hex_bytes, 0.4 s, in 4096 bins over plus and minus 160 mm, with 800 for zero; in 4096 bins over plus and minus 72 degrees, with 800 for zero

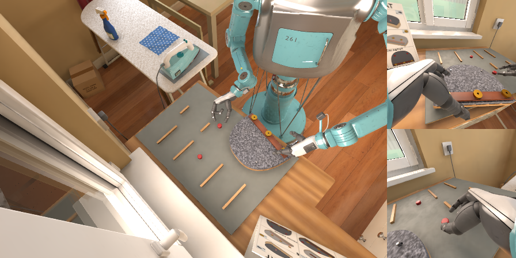R 5 998 575, -16 62 -77, -98 0 20, 21, tips 15 21 125, 15 72 125, 6 43 74. L 258 942 410, -47 71 53, 70 -7 71, 71, tips 15 13 123, 15 -104 124, 6 -43 74. Base. Camera 1043, -11 88 47, 99 12 0

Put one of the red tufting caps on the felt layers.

7B27F88EE800800800C7C800800800800800800800800800800800800800800800413800800800800800800800800800800800800
